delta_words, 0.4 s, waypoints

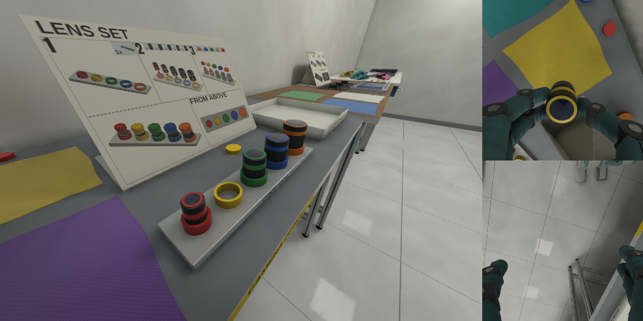R 382 -45 98, 0 100 1, -94 0 34, 126, tips 0 -75 146, 12 74 147, -12 74 147. L -428 -21 247, -1 100 1, -25 -1 97, 28, tips 0 24 145, 12 -22 146, -12 -21 147. Base. Head 20 32. Camera 210, 0 53 85, 100 0 0

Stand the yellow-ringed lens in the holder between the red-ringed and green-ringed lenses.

R right 0 L right 62 up 21 near 36 cw 25 close 15t500490497i500508498m500508498 B500500500 E499500
